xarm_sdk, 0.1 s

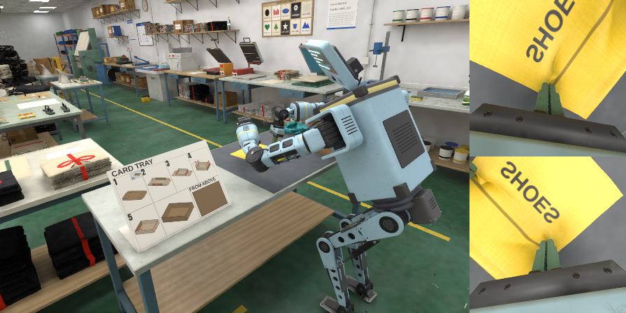R 597 4 826, 11 24 -97, 90 -43 -1, 2. L 572 201 825, -10 -16 -98, -89 -43 16, 2. Base. Camera -514 1234 1474, 71 -58 -40, -65 -76 -5
right.set_servo_cartesian([597.3, 4.2, 825.6, -179.5, -15.2, 64.2])
right.set_gripper_position(14)
left.set_servo_cartesian([572.1, 201.4, 825.1, 170.9, -5.7, -63.4])
left.set_gripper_position(13)
base.move(0.0, 0.0, 0.0)

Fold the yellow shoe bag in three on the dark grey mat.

right.set_servo_cartesian([596.7, 5.0, 825.6, -179.5, -15.1, 64.2])
right.set_gripper_position(114)
left.set_servo_cartesian([572.8, 200.7, 825.1, 170.4, -5.8, -63.3])
left.set_gripper_position(114)
base.move(0.0, -0.1, 0.0)
